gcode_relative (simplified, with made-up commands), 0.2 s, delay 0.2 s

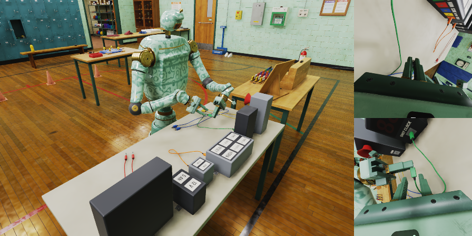R 411 -30 133, 57 58 -59, -1 -71 -71, 30. L 465 1 109, 0 -71 -70, -1 -70 71, 7. Base. Camera 1095 -1084 754, -59 66 -47, 75 66 -1

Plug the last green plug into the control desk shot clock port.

T1 G91 G1 X10.0 Y10.2 Z-11.4
T2 G91 G1 X0.0 Y0.0 Z0.0 A0.0 B0.0 C0.0 S0.0
